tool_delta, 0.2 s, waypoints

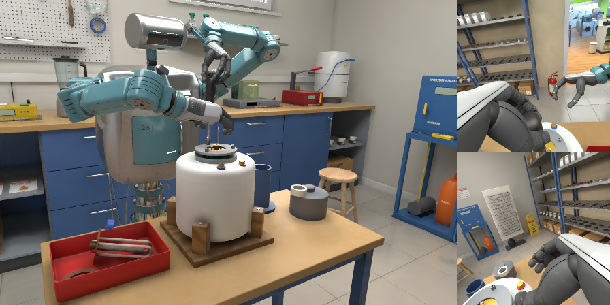R -34 153 838, 19 57 80, 97 0 -24, 46, tips 15 16 124, 21 77 126, 4 77 125. L -56 41 1020, -32 84 -43, -81 0 59, 20, tips 18 -27 123, 20 -60 123, 4 -65 124. Base. Camera 1243, 1 26 97, 100 -3 0

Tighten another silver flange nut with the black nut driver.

R500500500500500500501t500500500 L500500499482500527480t504454475i499525489m500519492 B500500500
